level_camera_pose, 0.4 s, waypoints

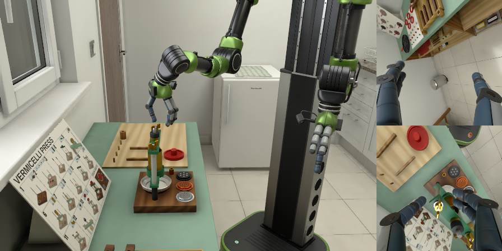R -93 430 1132, 3 100 -2, 85 -3 -53, 51, tips 0 -34 145, 12 34 147, -12 34 147. L 365 425 820, -34 70 -63, 33 71 62, 126, tips 0 75 145, 12 -74 147, -12 -74 147. Base. Camera 683, 0 37 93, 100 -1 0
R477607533503600498585497447051t500500500i500500500m500500500 L591606455466570437533571562126t500500500i500500500m500500500 B500500500

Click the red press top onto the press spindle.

R483635568503600498586497449051 Lm500499500
